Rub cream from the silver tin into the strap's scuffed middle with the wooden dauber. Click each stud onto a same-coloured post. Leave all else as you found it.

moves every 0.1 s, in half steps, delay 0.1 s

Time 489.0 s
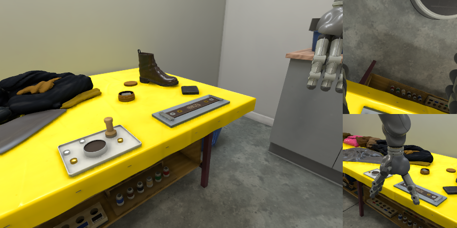C526 R611536381500600500449500414152t500408676i530590678m500590678r470590678e633387327

hold
B504500500
B513500500
B525500500
B537500500
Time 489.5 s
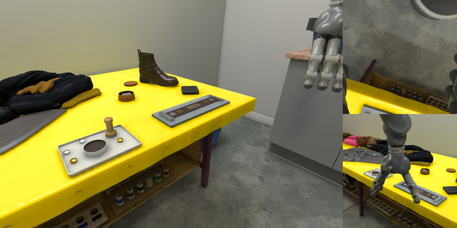C526 R608536382500600500449500414152t500408676i530590678m500590678r470590678e631387328

B547500500
B554500500
B559500500
B562500499
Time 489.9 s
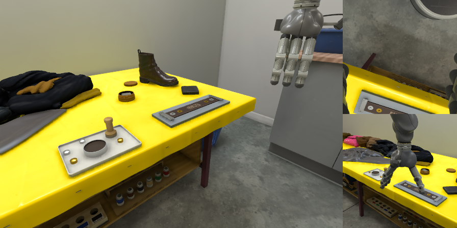C526 R589536393500600500449500414152t500408676i530590678m500590678r470590678e614387338

B563500499
B560500500
B554500500
B547500500
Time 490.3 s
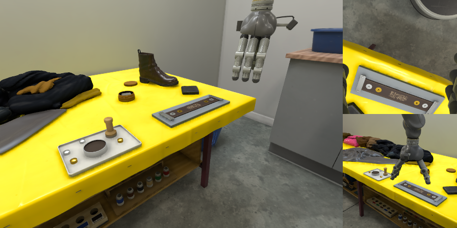C526 R566537408500600500449500414152t500408676i530590678m500590678r470590678e590387352

B538500500
B526500500
B514500500
hold
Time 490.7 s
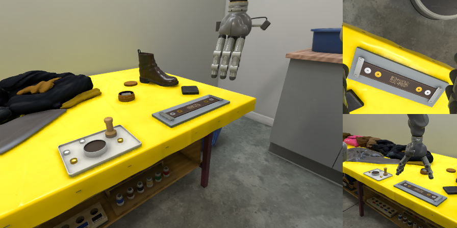C526 R553537415500600500449500414152t500408676i530590678m500590678r470590678e576387361

hold
hold
hold
hold
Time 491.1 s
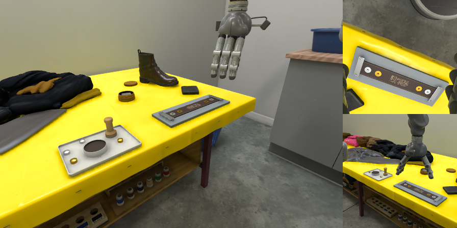C526 R553536415500600500449500414152t500408676i530590678m500590678r470590678e575387361

hold
hold
Ri500506497r500506497
Ri500517492r500517492
Ri500522488r500522488
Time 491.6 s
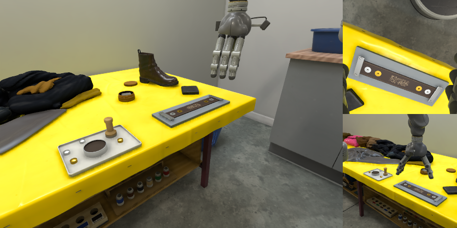C526 R553536415500600500449500414152t500408676i530591678m500590678r470591678e575387361

Ri500522487r500522487
Ri500518488r500518488
Ri500514489r500514489
hold
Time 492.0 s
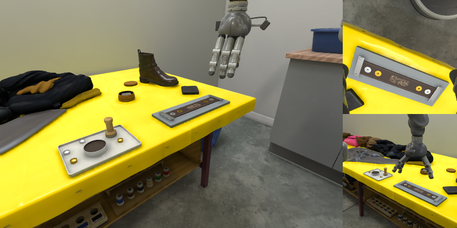C526 R553536415500600500449500414152t500407676i530619662m500590678r470619662e575387361

hold
R489500495500504500500t500504500m500496500
R474500492500510500500t500512500m500488500
R454500484500516500500
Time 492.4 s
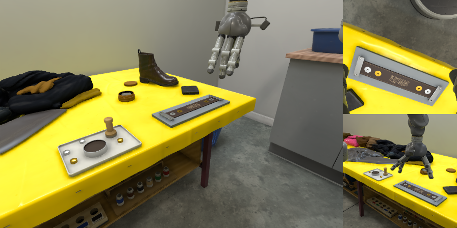C526 R552537415500600500448500415152t500408676i530624657m500589678r470624657e574387361

R438500478500522500500t500510499m500490499
R427500474500526500500t500508499m500490499
R421498473500528500500t500508500m500489500
R418498473500528500500t500507500m500488500
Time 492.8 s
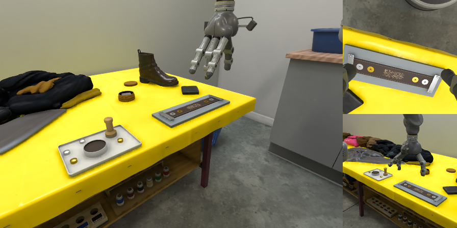C526 R539537410500600500435500424130t500421676i530625657m500574678r470625657e566387359

R417500471500530500500t500507500m500488500
R417502471500530500500t500507500m500488500
R418500473500528500500t500508500m500488500
R418498473500528500500t500508500m500488500
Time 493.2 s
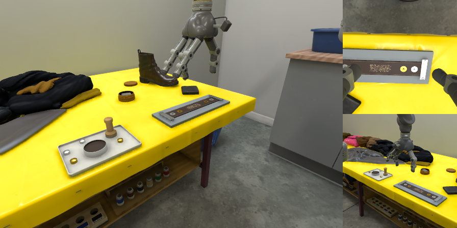C526 R521537404500600500419500441108t500429676i530625657m500560678r470625657e554388356

R417500471500528500500t500509500m500488497
R418500473500530500500t500509500m500488492
R420500471501530502500t500510500m500488487
R420502471501528502500t500510499m500488485
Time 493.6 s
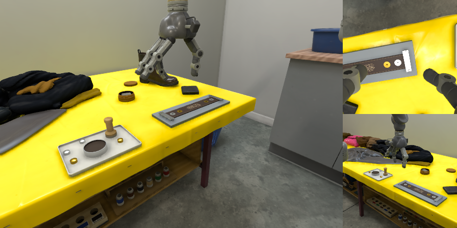C526 R503536398501600500408501462084t500438676i530625657m500545675r470625657e542390352

R417504471498528501500t500510499m500496492
R418504473500530500500t500509498m500497495
R421508473500528500500t500512490m500497498
R420510471501528502500t500512486
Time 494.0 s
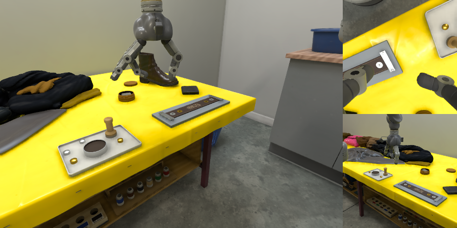C526 R485537392501600500401501484063t500449675i530625657m500535662r470625657e531393347

R418514473501530502500t500512484m500498499
R420520471500528500500t500509493i500500501m500497499r500500501
R424526473500528500500t500505502i500495504m500489496r500495504
R427534474501528502500t500497503i500499500m500500501r500499500
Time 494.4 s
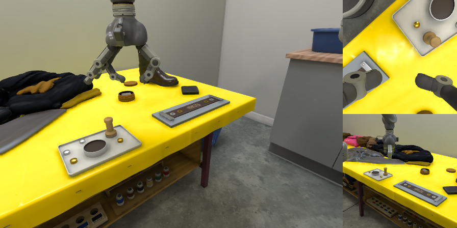C526 R467541385501600500400501506044t500464660i530625657m500532660r470625657e519400343

R431542476501528502500t500499497m500503501
R440552479500528503500t500500495m500506502
R454558484501526502500t500501498m500500499
R473554493501522502500t500504500i500503498m500489496r500503498
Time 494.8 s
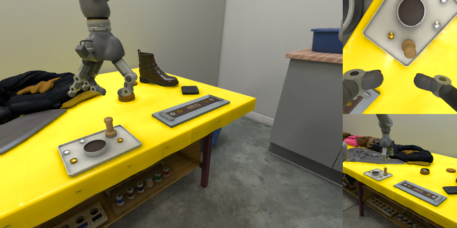C526 R450552380501600500405501531043t500465658i530619662m500531660r470619662e506414339

R484548495501518502500t500501500i500506495m500501500r500506495
R493536497500512503500t500502498i500504496m500497499r500504496
R497522500500508503500t500500499i500504497m500506502r500504497
R501510502m500504501
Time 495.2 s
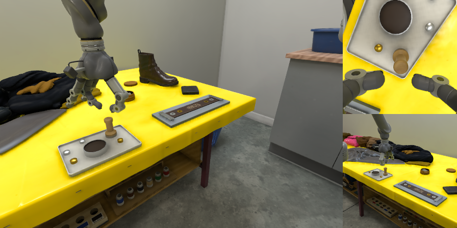C526 R447561379500600500409501542038t500467658i530623659m500528659r470623659e502420339

Rt500499500
hold
hold
R498514504
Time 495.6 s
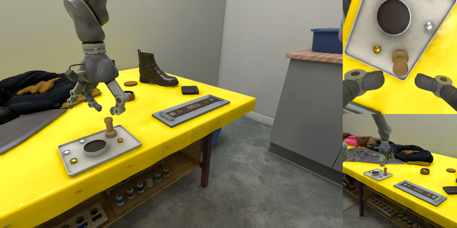C526 R447562379500600500410500543042t500466658i530624657m500531660r470624657e502421339

R496532505
R498552504
R500558503
R500550500
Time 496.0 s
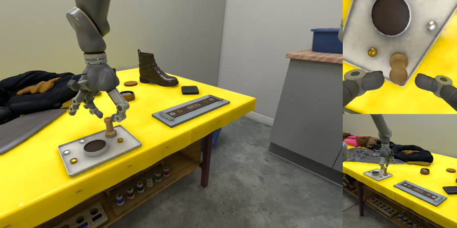C526 R447570380500600500410500543042t500466658i530624657m500531660r470624657e500426341

R500530500
R502514499
hold
hold
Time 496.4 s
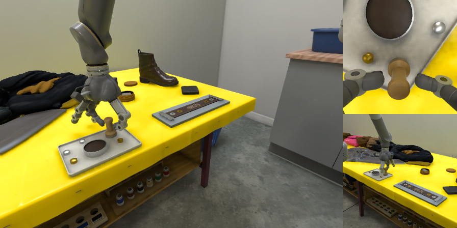C526 R447576379500600500410500543042t500466658i530624657m500531660r470624657e498432342

R501502502t500506500m500496500
R501504502t500507500
R500504500m500495500
R500504500t500504500m500496500
Rm500496500
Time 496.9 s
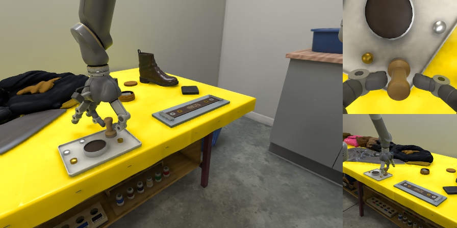C526 R447577380500600500410500543033t500472658i530624657m500528660r470624657e498432343

Rt500502500m500496500
Rt500503500m500496501
Rt500503500m500496501
Rt500504500m500495500
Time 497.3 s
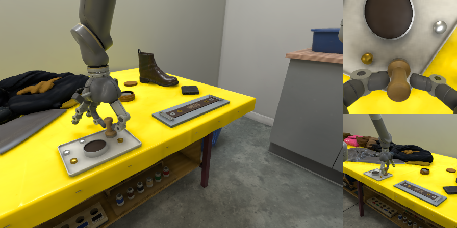C526 R447577380500600500410500543026t500474658i530624657m500523660r470624657e498432343

Rt500504500m500495500
Rt500504500m500495500
Rt500501498m500496498
R500498500t500507495i500495505m500487492r500495505
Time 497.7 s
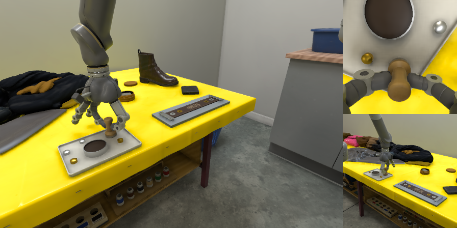C526 R447577380500600500410500543019t500477659i530624657m500519661r470624657e498432343

R499490498t500512492i500493506m500478486r500493506
R499476496t500514492i500493506m500477486r500493506
R496460481t500515493i500492506m500477487r500492506
R490452463i500492506m500477487r500492506e499460461
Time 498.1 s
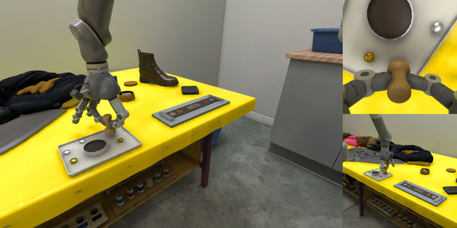C526 R447574379500600500410500543015t500478656i530618663m500517659r470618663e499430342

R485464442i500492506r500492506e492468451
R482482431i500492505m500476486r500492505e490478453
R484494437i500492505r500492505e489490461
R488500449i500493504r500493504e491496470
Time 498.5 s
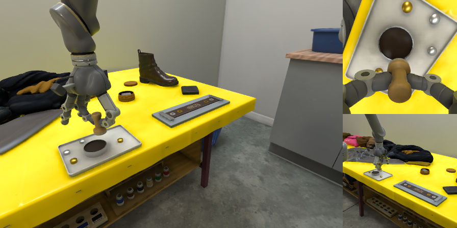C526 R443567366499600500410499543015t500479657i530608670m500517659r470608670e498423333

R491500464i500493504r500493504e493498480
R494500477e496498488
R497500490i500495503r500495503e498500494
hold
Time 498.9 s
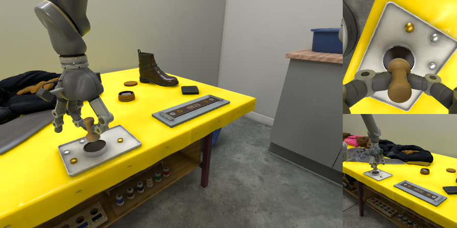C526 R441567359500600500410500543015t500479657i530601674m500517659r470601674e496422328

hold
hold
R500518500
R500534500
R500532500
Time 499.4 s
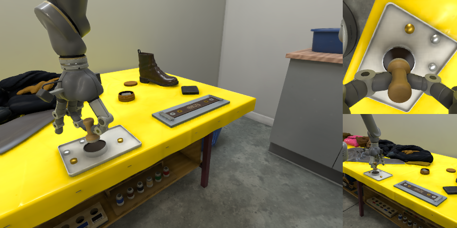C526 R441569359500600500410500543015t500479657i530598675m500517659r470598675e496423328

R500522500
R501514502
R501510502
R500504500
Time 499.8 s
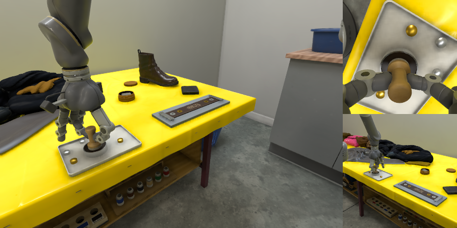C526 R442574359500600500410500543015t500479657i530598675m500517659r470598675e494427329

hold
hold
R500494500
R503484500
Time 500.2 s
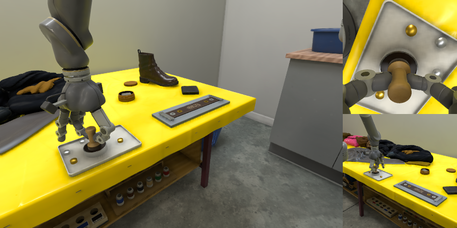C526 R441575359499600500410499543015t500479657i530598675m500517659r470598675e494427329

R510476507
R520476518
R540478538
R559480554
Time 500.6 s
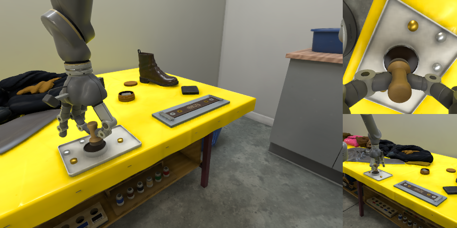C526 R444570361499600500410499543015t500479657i530598675m500517659r470598675e496423329

R570484563
R575490567
R574494568
R574496568500500497500
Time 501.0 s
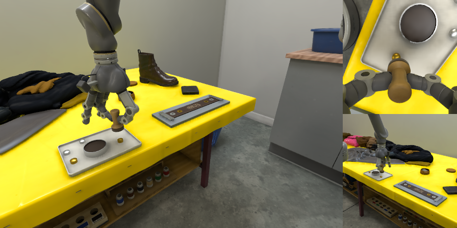C526 R458567374499600500410499543015t500479657i530598675m500517659r470598675e504417339

R575496567
R576498568
R576500568
R575500569
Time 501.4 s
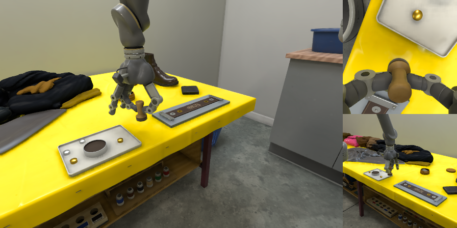C526 R475566389500600500410500543015t500479657i530598675m500517659r470598675e512414350

R574500568
R575500567
R575500567
R574502568
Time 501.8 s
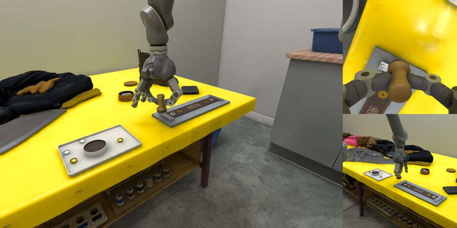C526 R492566404500600500410500543015t500479657i530598675m500517659r470598675e522414361

R574502568
R571504564
R563504556
R553506546
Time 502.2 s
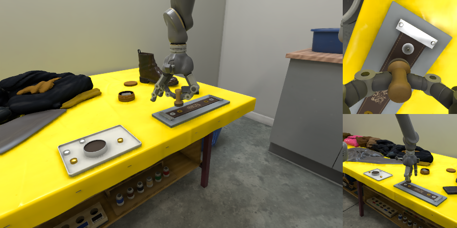C526 R508567419500600500410500543015t500479657i530598675m500517659r470598675e533415371

R535506531
R521506519
R510502507
R502500503
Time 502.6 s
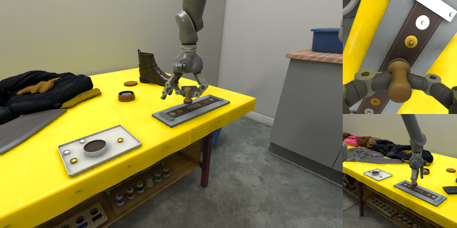C526 R517569427500600500410500543015t500479657i530598675m500517659r470598675e539418376

R500500500
hold
R500502500
R499514498
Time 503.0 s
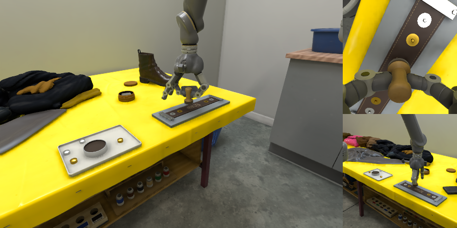C526 R517569427500600500410500543015t500479657i530598675m500517659r470598675e538418376

R499528498
R498528497
R499520498
R499512498
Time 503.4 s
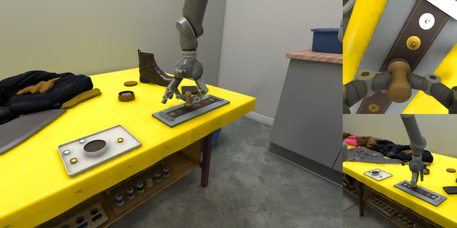C526 R516574426501600500410501543015t500479657i530598675m500517659r470598675e537421377

R500508500
R511506505
R524504512
R540504525
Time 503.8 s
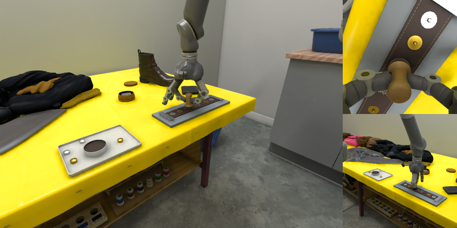C526 R518575427500600500410500543015t500479657i530598675m500517659r470598675e538422378

R551504537
R554504540
R545504539
R525504524
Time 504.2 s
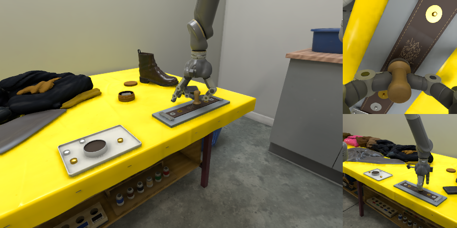C526 R528575435500600500410500543015t500479657i530598675m500517659r470598675e545424382

R503504508500500500500
R479504488
R460504472
R448504459
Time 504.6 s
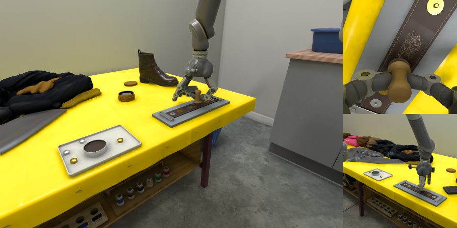C526 R527575436500600500410499543015t500479657i530598675m500517659r470598675e546424383

R447504454
R459504460
R476504473
R499504491
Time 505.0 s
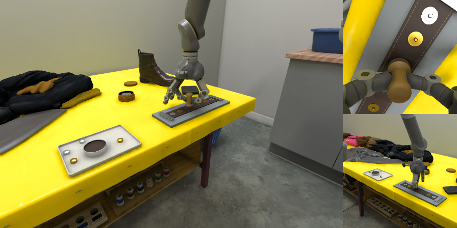C526 R517575428500600501410500543015t500479657i530598675m500517659r470598675e539423379

R520504508
R540504525
R551504537
R554504540
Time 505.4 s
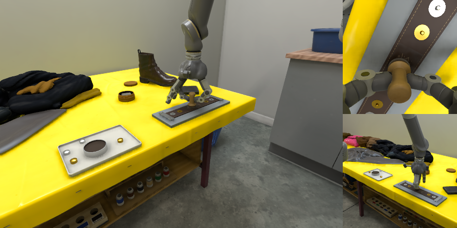C526 R524575432500600500410500543015t500479657i530598675m500517659r470598675e543423381

R547504538
R528504525
R504504509
R479504488
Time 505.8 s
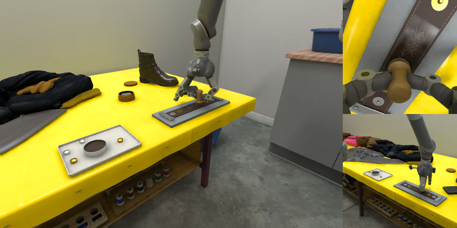C526 R530575437499600500410499543015t500479657i530598675m500517659r470598675e548424384

R459504470
R448504459
R448504456
R460504462
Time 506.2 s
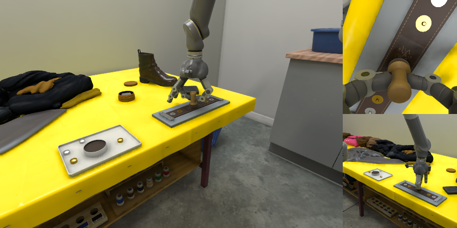C526 R521575431500600501410499543015t500479657i530598675m500517659r470598675e543423381

R476504473
R499504491
R519504506
R539504524e519506513
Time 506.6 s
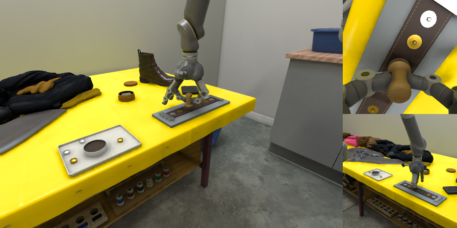C526 R518575427500600501410500543015t500479657i530598675m500517659r470598675e539422378

R553504536e528510519
R555504542
R545504539
R525504524t500513494i500500499m500475485r500500499
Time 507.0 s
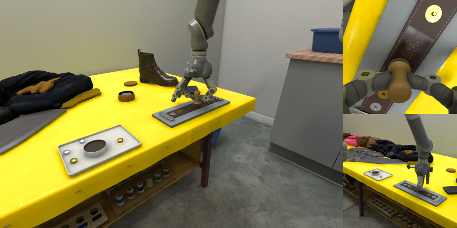C526 R528575435500600500410499543015t500479657i530598675m500517659r470598675e545423382

R503504508
R479504488
R460504472i500497501r500497501
R448504459
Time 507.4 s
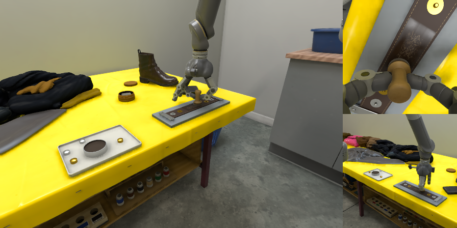C526 R527575436500600500410499543015t500479657i530598675m500517659r470598675e546424383

R448504456
R461504464
R477504475
R489504485
